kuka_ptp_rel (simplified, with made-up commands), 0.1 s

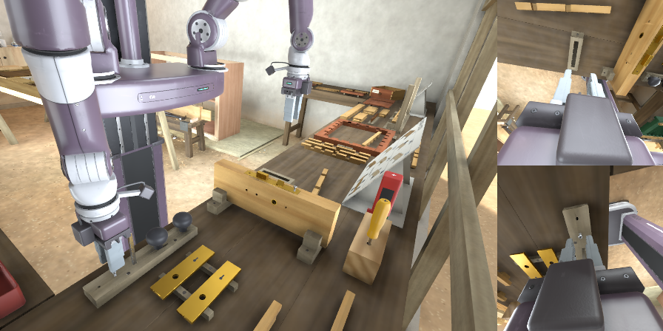R joints 31 34 68 90 -1 -12 60, 244 -298 72, 0 1 -100, -100 0 0, 24. L joints 20 34 -5 139 1 12 -21, 333 287 278, 1 0 -100, 0 -100 0, 34. Torso joints 859. Base. Camera 668 -473 504, -48 75 -45, 82 57 7

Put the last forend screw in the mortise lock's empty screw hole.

R: PTP_REL {A1 -0.03, A2 1.00, A3 0.08, A4 -0.85, A5 -0.01, A6 -0.22, A7 0.04}
